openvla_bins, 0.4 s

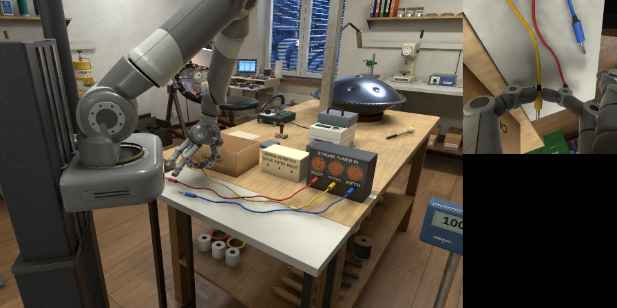R -120 50 1155, -22 91 34, -83 0 -55, 5, tips 0 -16 157, 30 101 173, 0 12 159, -30 105 172. Base. Camera 522, 0 -93 -36

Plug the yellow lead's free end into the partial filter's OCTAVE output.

173 132 92 124 170 189 0 128 128 128 128 126 128 128 128 128 128 126 129 128 128 128
